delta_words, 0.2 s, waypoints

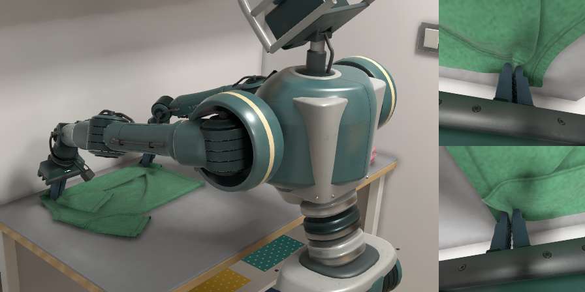R -197 747 1719, -28 93 25, -67 0 -74, 5. L -417 746 1480, -27 93 26, -67 0 -74, 3. Base. Camera 1545, 1 37 93, 100 -4 0

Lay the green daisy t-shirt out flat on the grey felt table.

R right 2 away 3 tipaway 0 open 11 L left 2 near 2 tipaway 0 open 13
